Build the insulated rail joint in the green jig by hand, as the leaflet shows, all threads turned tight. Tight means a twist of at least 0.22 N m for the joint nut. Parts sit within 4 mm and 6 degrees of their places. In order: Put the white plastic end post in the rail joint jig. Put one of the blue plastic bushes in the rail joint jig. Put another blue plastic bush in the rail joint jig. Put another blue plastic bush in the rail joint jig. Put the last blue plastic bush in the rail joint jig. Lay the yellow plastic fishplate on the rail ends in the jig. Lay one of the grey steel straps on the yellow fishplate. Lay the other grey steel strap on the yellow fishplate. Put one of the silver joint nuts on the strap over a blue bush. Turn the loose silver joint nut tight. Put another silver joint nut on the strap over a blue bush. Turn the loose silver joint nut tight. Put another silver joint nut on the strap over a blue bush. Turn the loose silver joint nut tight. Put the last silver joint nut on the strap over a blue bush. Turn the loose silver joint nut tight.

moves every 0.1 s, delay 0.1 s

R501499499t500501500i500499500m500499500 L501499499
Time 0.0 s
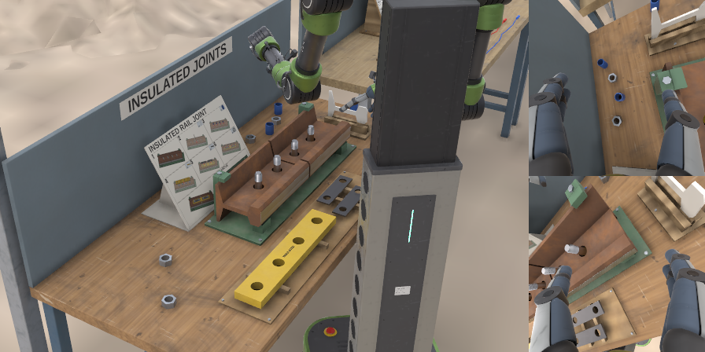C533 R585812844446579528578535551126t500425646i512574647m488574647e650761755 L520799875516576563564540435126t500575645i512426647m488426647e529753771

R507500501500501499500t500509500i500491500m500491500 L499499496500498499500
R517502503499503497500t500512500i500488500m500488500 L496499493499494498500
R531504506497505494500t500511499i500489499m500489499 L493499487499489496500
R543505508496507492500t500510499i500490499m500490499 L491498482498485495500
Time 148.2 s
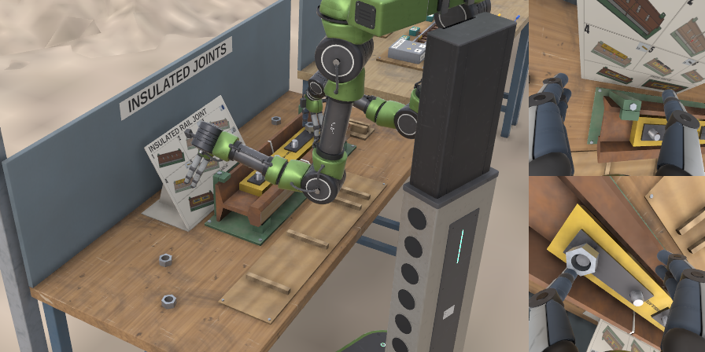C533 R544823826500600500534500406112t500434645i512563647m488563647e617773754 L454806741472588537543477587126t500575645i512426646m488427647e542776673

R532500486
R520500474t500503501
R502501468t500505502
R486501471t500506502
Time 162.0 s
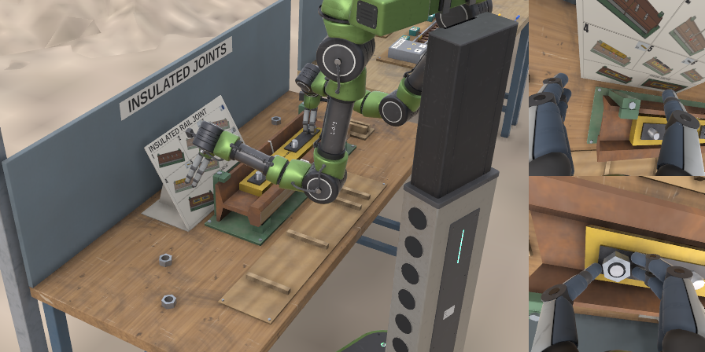C533 R543825837500600501475501403041t500470645i512527647m488528646e606767764 L455806741472588537543477587126t500575645i512426646m488427647e542776673

Rt500504500i500495500
Rt500504500i500499500m500496500
Rt500506499i500494499m500495499
Rt500523491i500481493m500482494
Rt500537480i500469486m500470487
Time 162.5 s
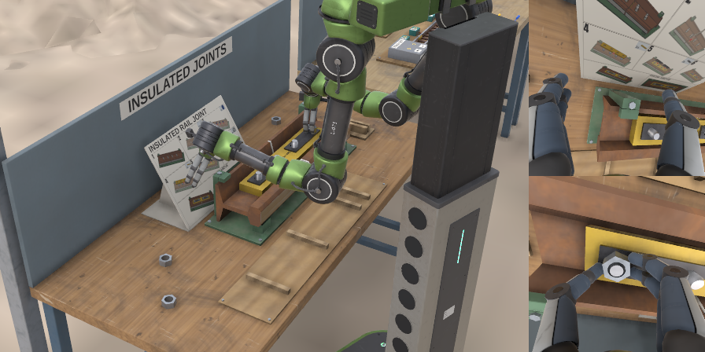C533 R543825837500600501475501403032t500475645i512524647m488524647e606767764 L455806741472588537543477587126t500575645i512426646m488427647e542776673

Rt500540475i500466483m500466484
Rt500540476i500465483m500466484
R501498499t500539477i500465484
R501498499500501500500
hold
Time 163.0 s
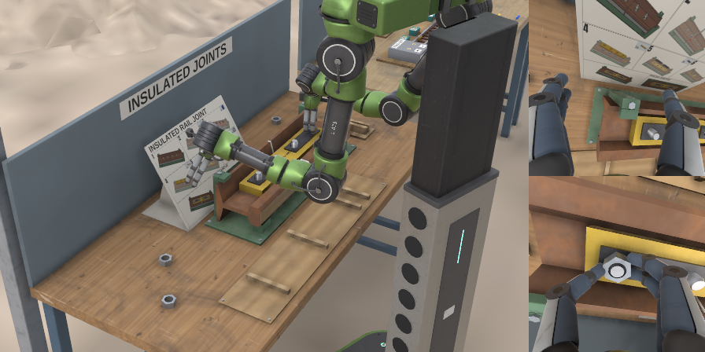C533 R543825837500600500476500403029t500477644i512522646m488523646e606767764 L455806741471588537543477587126t500575645i512426646m488427647e542776673

hold
R501498499501507500500
R501498499501514500500
R501498499501519500500
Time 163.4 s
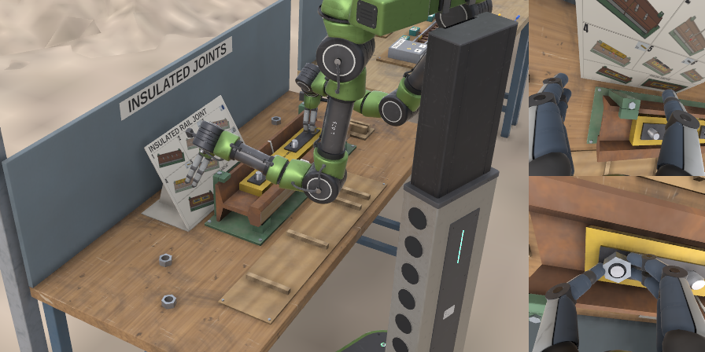C533 R543825837500600500474500403029t500477644i512522646m488523646e606767764 L455806741471588537543477587126t500575645i512426646m488427647e542776673

R501498499500520500500
R502498498500521500500
R504498497500520500500
R504498496500520500500i500465483m500471486
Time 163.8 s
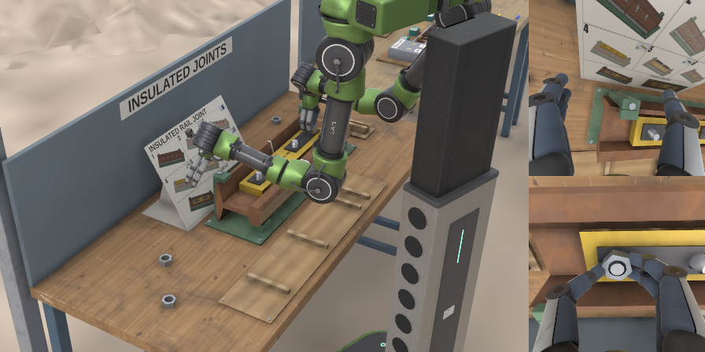C533 R542825837499600500453500412026t500477644i512522646m488519645e602765767 L454806741472588537543477587126t500575645i512426646m488427647e542776673

R505498496500520499500
R505498495500515499500m500474487
hold
hold
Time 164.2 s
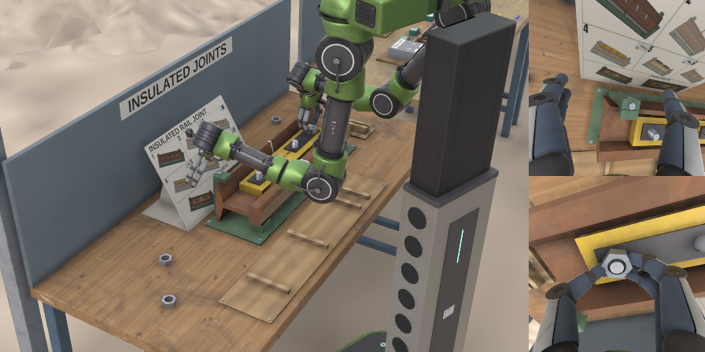C533 R542825838499600501436500423025t500477644i512522646m488517645e599763769 L454806741472588537543477587126t500575645i512426646m488427647e542776673

hold
R506498495500509499500
R506498495500515499500i500466484m500473487
R506498495500515499500
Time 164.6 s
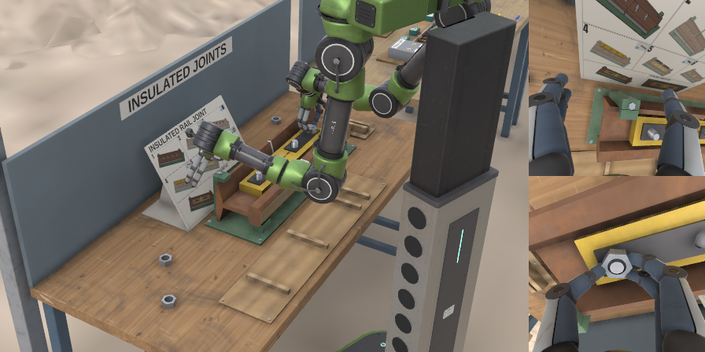C533 R542825838499600501432500427025t500477644i512522646m488517645e599763769 L454806741472588537543477587126t500575645i512426646m488427647e542776673

hold
hold
hold
Rt500531485i500473490m500479491 L498501492499496499500t500496500i500505500m500504500
R505496494t500511496i500490497m500492497 L492504484498492497500t500488500i500512500m500511500
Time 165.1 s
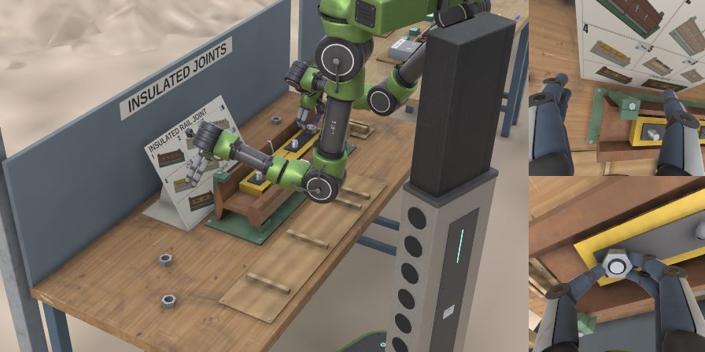C533 R542825838499600501427500432025t500477644i512522646m488517645e598762770 L454806741472588537543477587126t500575645i512426646m488427647e542776673

R505486494t500499500i500501500m500501500 L486508474497488495500t500488500i500512500m500511500
R506474496500504500500t500498500i500502500m500502500 L482510467497484494500t500489500i500511500m500510499
R511461505502505503500t500498500i500503500m500501500 L481512462496481493500t500489500i500511500m500510499
R518455518505507506500t500495500i500507500m500507500 L481514460496480493500t500489500i500511500m500510500
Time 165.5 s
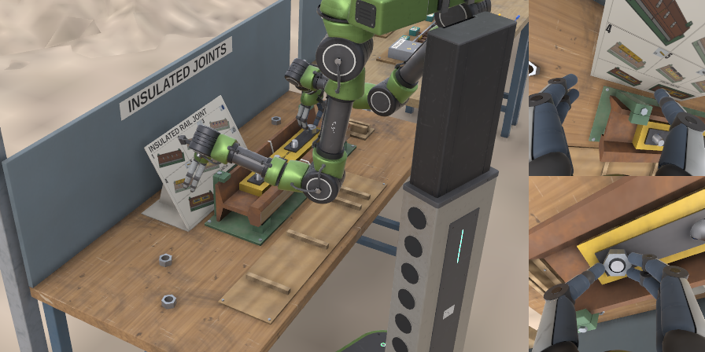C533 R543821837499600501425500434030t500475644i512523646m488520645e598762770 L450809734472591531530478593106t500562646i512440647m488439647e542776673

R527456530508509509500t500493501i500508500m500511501 L481515460496479493500t500489500i500511500m500511500
R534460537510511510500t500494501m500511501 L482514460496479493500t500489500i500511500m500512500
R537465537511511511500t500496501i500504500 L484513459496479492500t500489500i500512500m500511500
R537470533510510510500t500497501 L485512457497478493500t500489500i500512500m500512500
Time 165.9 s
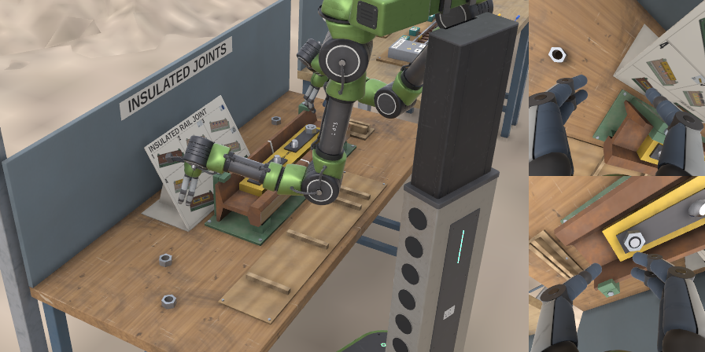C533 R551805846490599510419498442044t500469645i512531647m488529646e604764771 L443814719474595520503481598079t500549646i512453647m488452647e540776672

R531476524509508508500 L487513456497478493500t500496500i500503500m500503500
R524483516507506505500m500501500 L489513455498478493500t500481496i500515498m500516498
R514490508 L490512455498479493500t500498500i500502500m500501500
R506496504502502501500 L491513455498479494500t500481495i500516497m500515497
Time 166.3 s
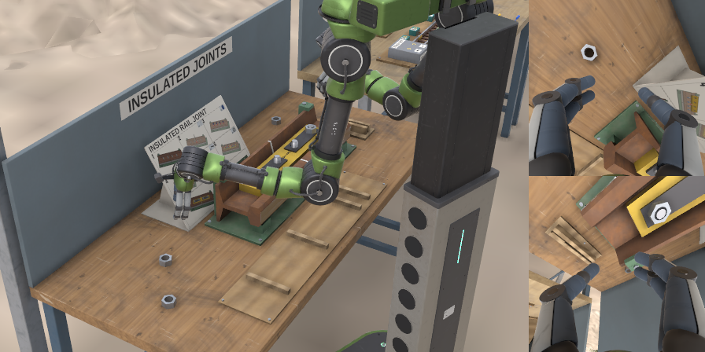C533 R562796856481596523413495450049t500466646i512533647m488532646e610767771 L437819703480597510475485596056t500537645i512464647m488463647e539775671

R502499501 L492513456498478494500t500505501i500497500m500498500
L494513456498478494500i500496501
L496512455499478495500
L498512455499478495500m500497501
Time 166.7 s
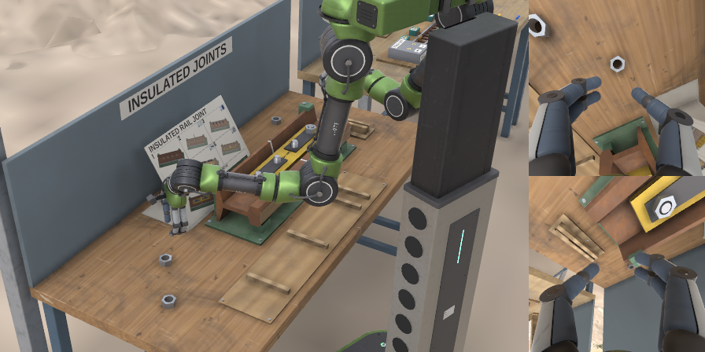C533 R563795857481595524413495452050t500466646i512533647m488532646e611767771 L434825687486599504449490585047t500532645i512469646m488468646e537775670

L499513455499478495500
L500513455499478495500
L501513455500478496500
L502514455500478496500
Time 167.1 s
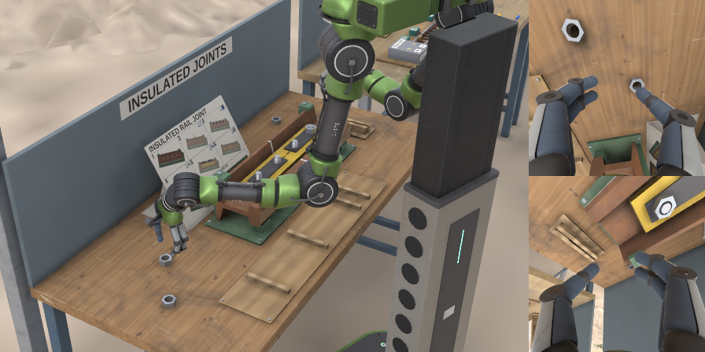C533 R563795857481595525413495452050t500466646i512533647m488532646e611767771 L433829670492600500427494568053t500536645i512466647m488465647e536775668

L504515455500478496500
L505516455500478496500
L507519457500479497500
L507521462500481498500
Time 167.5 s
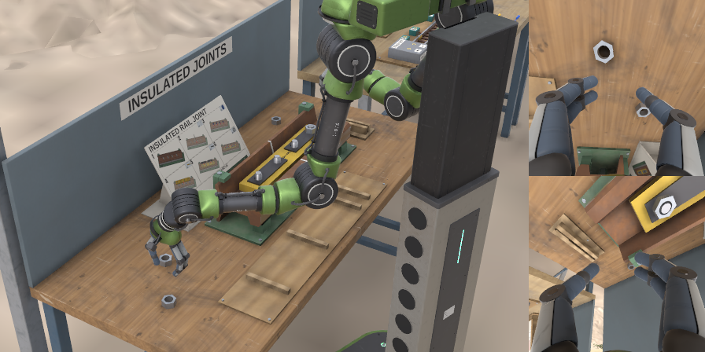C533 R563795857481595524413495452050t500466646i512533647m488532646e611767771 L434835654498600500411498545053t500536645i512466647m488465647e535775666

L506522475500487499500
L503521487
L502514496
L501507499499500500500
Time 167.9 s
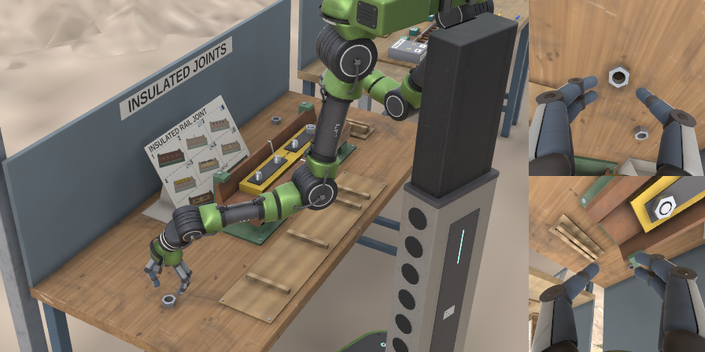C533 R563795857481595525413495452050t500466646i512533647m488532646e611767771 L436843644500600500404500529053t500536645i512466647m488465647e534775665

hold
hold
hold
hold
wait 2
